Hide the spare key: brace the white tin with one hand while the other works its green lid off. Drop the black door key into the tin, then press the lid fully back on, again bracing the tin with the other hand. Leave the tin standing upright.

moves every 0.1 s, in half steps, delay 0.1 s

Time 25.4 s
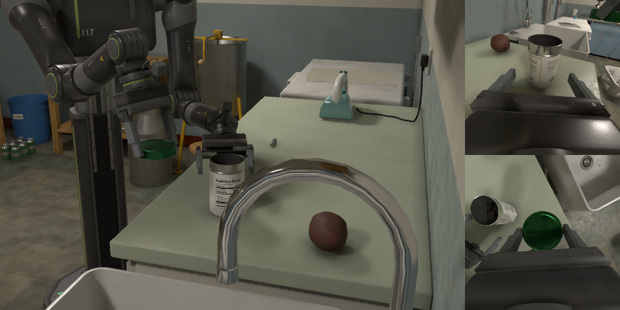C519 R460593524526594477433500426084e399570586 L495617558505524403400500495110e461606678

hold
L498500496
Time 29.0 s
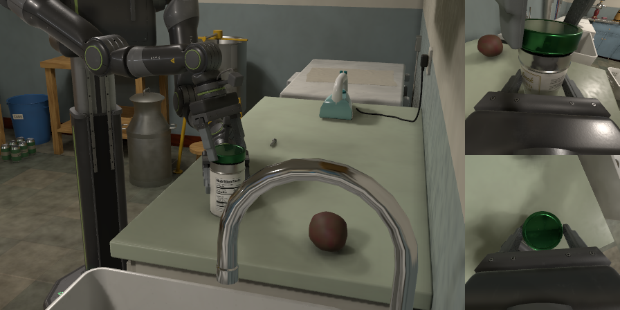C519 R496602543526594477433500426084e421555596 L496621540505524403400500495076e467600662

R494506502
R496508504
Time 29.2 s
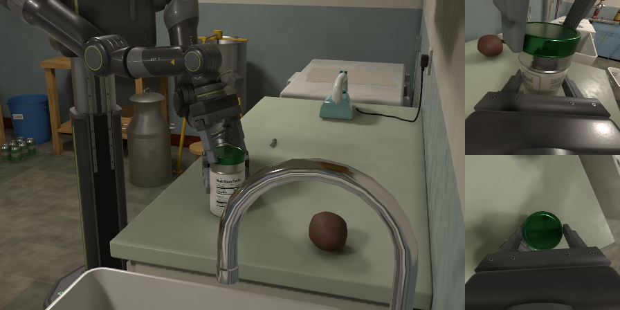C519 R496603542526594477433500426084e421555596 L496621540505524403400500495076e467600662

R496504504
hold
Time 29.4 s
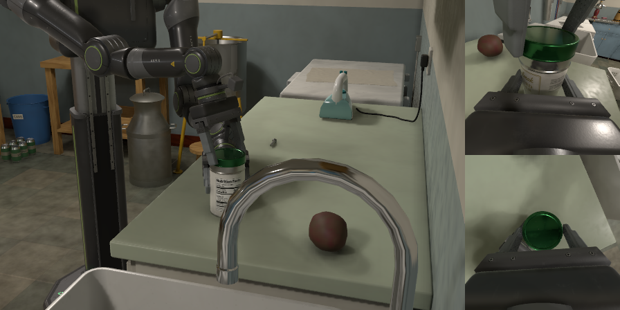C519 R496604543526594477433500426084e421555596 L496621540505524403400500495076e467600662

R494498502
hold
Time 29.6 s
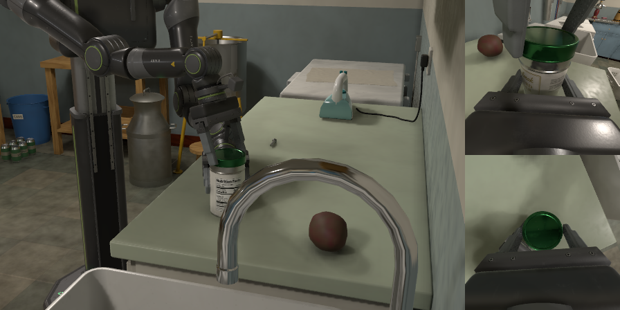C519 R496604542526594477433500426084e421555596 L496621540505524403400500495076e467600662

hold
R494506504
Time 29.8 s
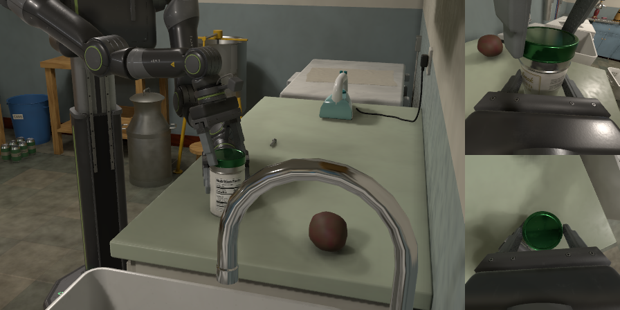C519 R496604542526594477433500426084e421555596 L496621540505524403400500495076e467600662

R494516504
R496518504
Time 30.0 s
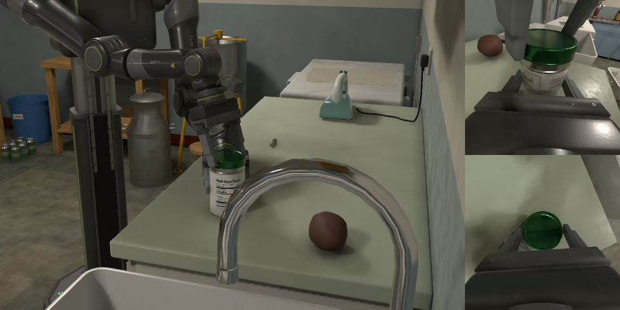C519 R496605543526594477433500426084e421555596 L496621540505524403400500495076e467600662

R496516502
R494520504
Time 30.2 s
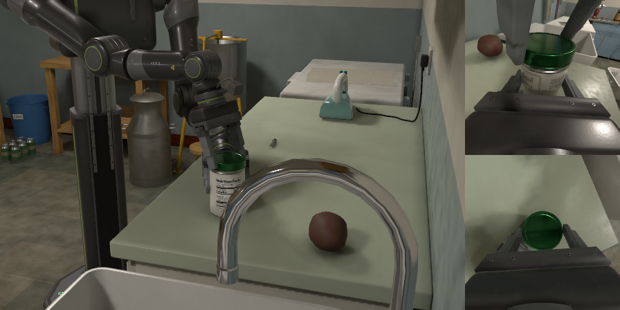C519 R496606542526594477433500426084e421555596 L496621540505524403400500495076e467600662

R494522504
hold
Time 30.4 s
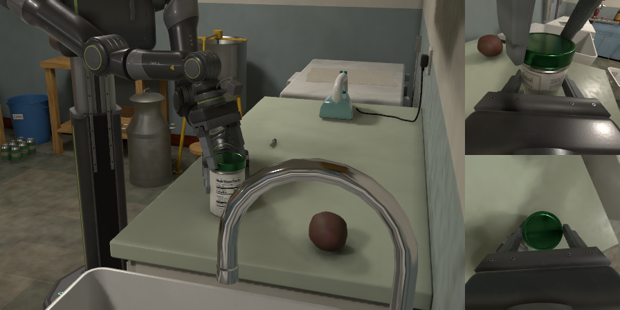C519 R496606542526594476433500426084e421555596 L496621540505524403400500495076e467600661

R494522504502500502500
hold
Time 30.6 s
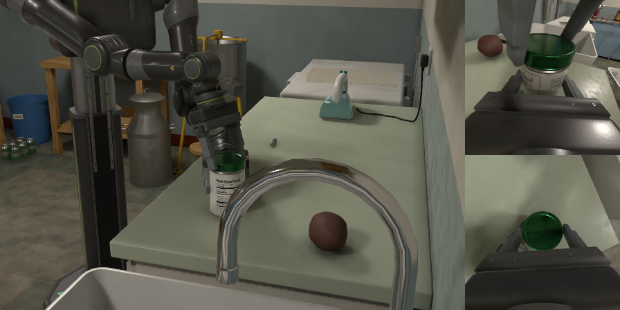C519 R496607542526594476433500426083e421555596 L496621540505524403400500495076e467600661

hold
R496514504
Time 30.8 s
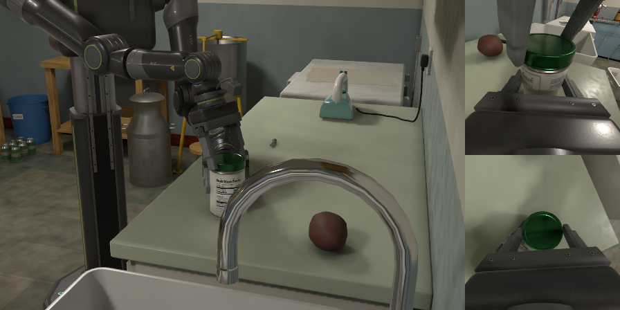C519 R496607542526594476433500426083e421555596 L496621540505524403400500495076e467600661

R494508504
R494500504
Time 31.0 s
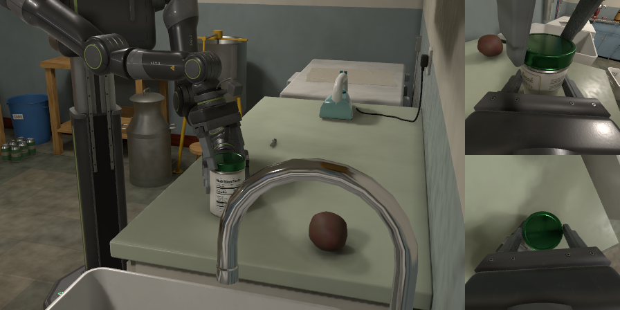C519 R496607542526594476433500426083e421555596 L496621540505524403400500495076e467600661

R496494504
hold
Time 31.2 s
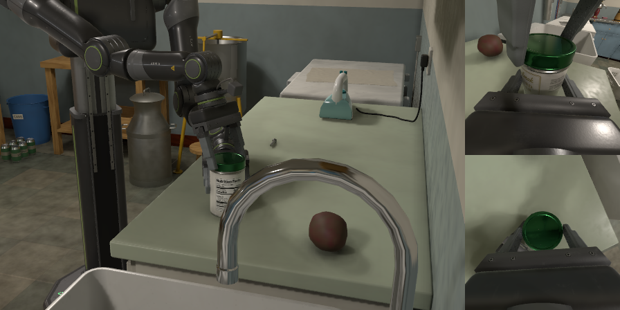C519 R496607542525594477433500426083e421555597 L496621540505524403400500495076e467600662

hold
hold
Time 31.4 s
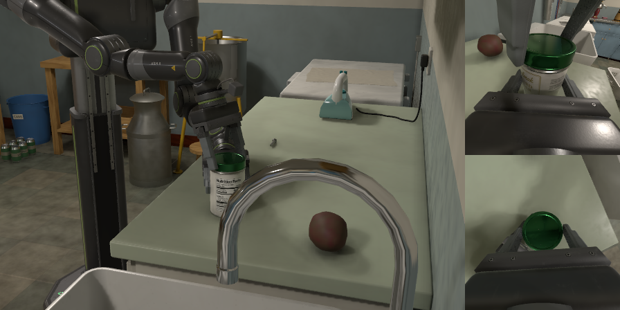C519 R496607542525594477433500426083e421555596 L496621540505524403400500495076e467600662

R494494506500500500527 L496498504500500500534
hold
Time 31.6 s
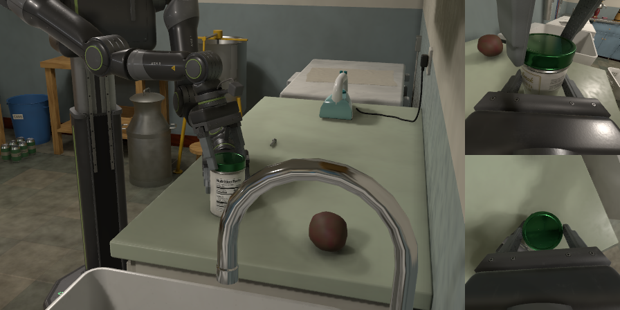C519 R496607542525594477433500426083e421555597 L496621540505524403400500495076e467600662

hold
L498498502
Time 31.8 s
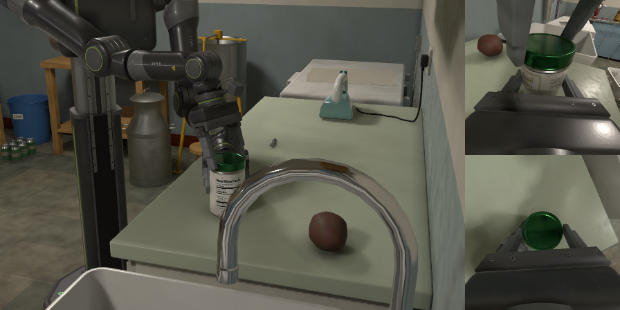C519 R496607543525594477433500426083e421556597 L496621540505524403400500495076e466600662

hold
R494496502
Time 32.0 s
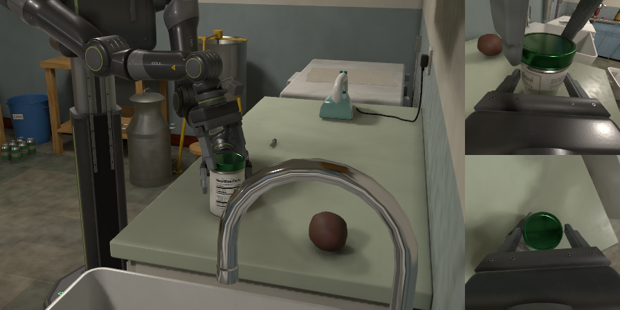C519 R496606543525594477433500426097e421555597 L496622540505524403400500495097e466600662

hold
hold
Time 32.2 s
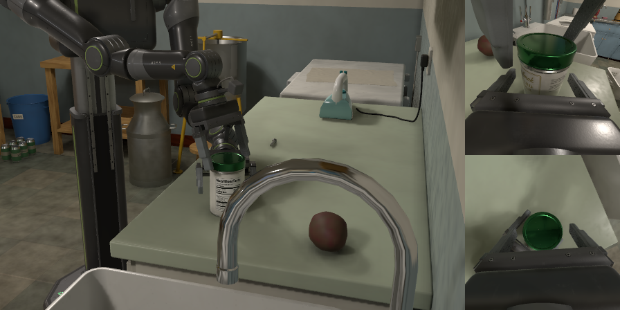C519 R496606542525594477433500426110e421555597 L496621540505524403400500495110e467600662

R496492504 L496494508
R496478504 L496492522
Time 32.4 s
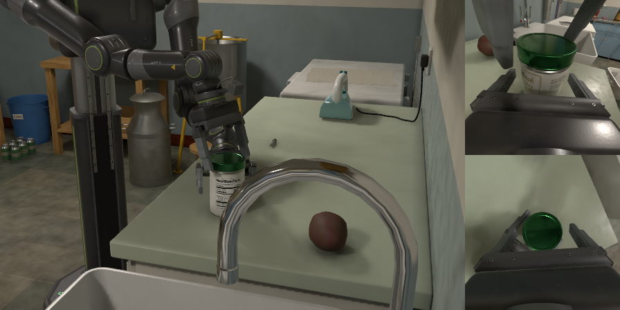C519 R496606542525594477433500426110e421555597 L496621541505524403400500495110e466601663

R492460508 L495488542
R484442514 L495480562
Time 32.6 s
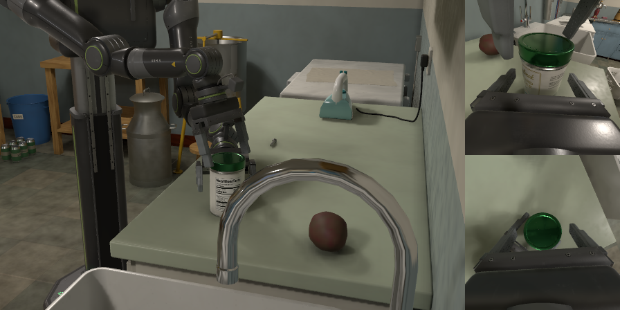C519 R496603542525594477433500426110e421555597 L496621543505524403400500495110e466601664

R478434520 L492478576
R474432521 L492478580
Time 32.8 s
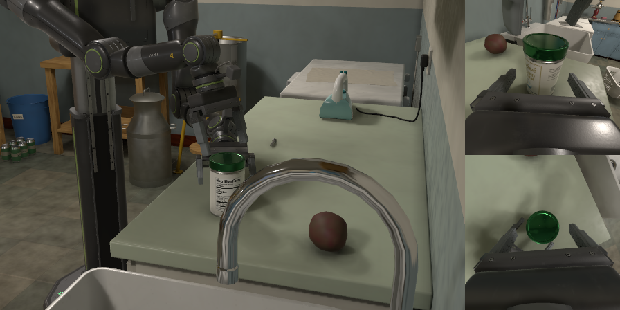C519 R495596544525594477433500426110e421557597 L495619551505524403400500495110e464604670

R476442519 L495482566
R482460516 L495486546
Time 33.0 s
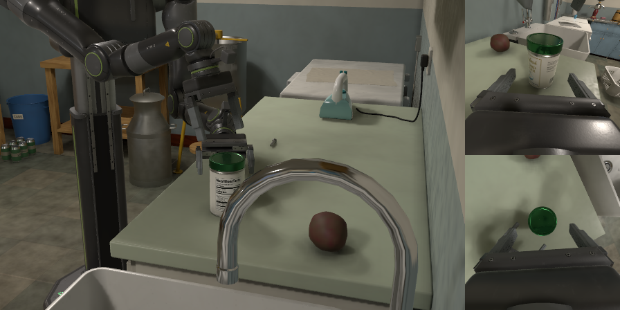C519 R492589546525594477433500426110e420559599 L495616560505524403400500495110e461606678

R490478508 L497492526
R494492502
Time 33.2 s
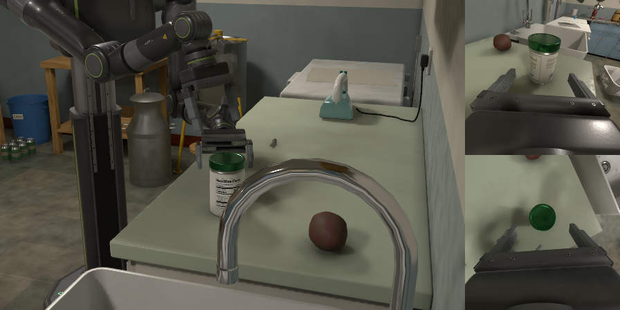C519 R491585548525594477433500426110e420560600 L494615564505524403400500495110e459607683

hold
hold
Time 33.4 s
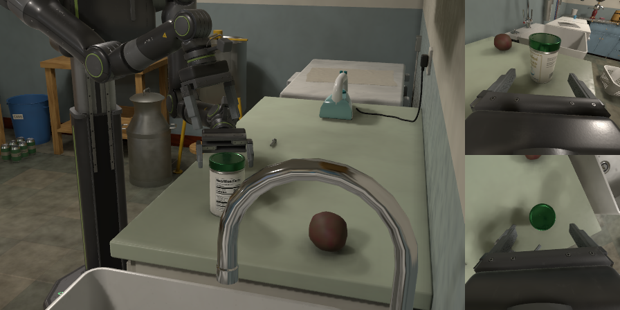C519 R491585548525594477433500426110e420560599 L495615564505524403400500495110e459607683

hold
hold
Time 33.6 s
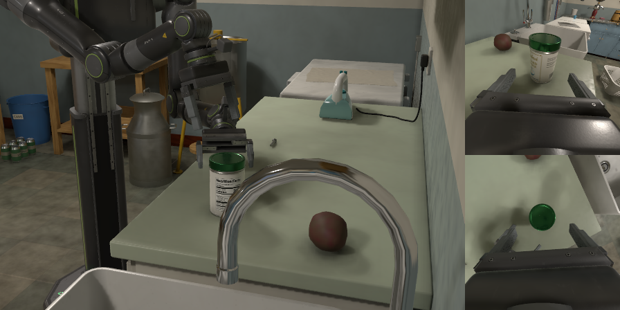C519 R490585547525594477433500426110e420560599 L495615564505524403400500495110e459607683

hold
R498498502
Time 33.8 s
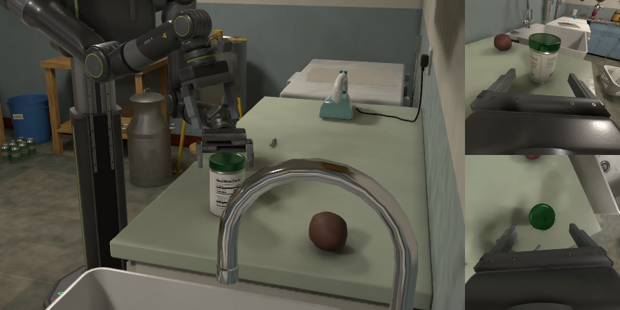C519 R490585548525594477433500426110e420560599 L495615564505524403400500495110e459607683

hold
hold
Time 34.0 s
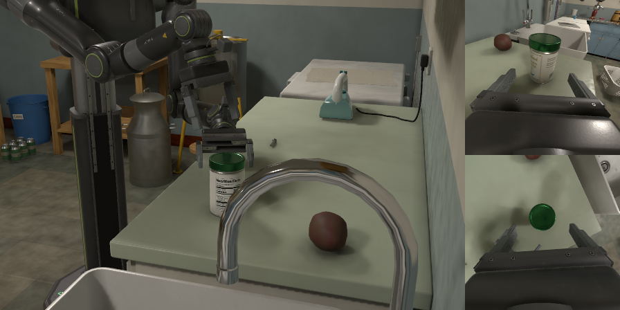C519 R491585548525594477433500426110e420560599 L495615564505524403400500495110e459607683

hold
hold
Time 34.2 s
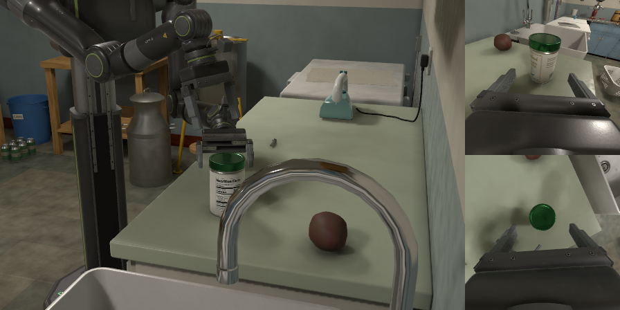C519 R491585548525594477433500426110e420560599 L495615564505524403400500495110e459607683

hold
hold
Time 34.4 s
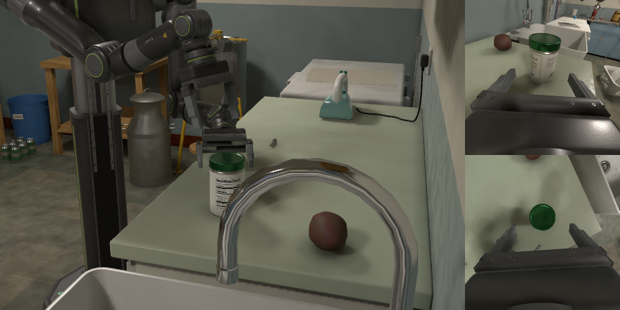C519 R491585548525594477433500426110e420560599 L495615564505524403400500495110e459607683

hold
hold
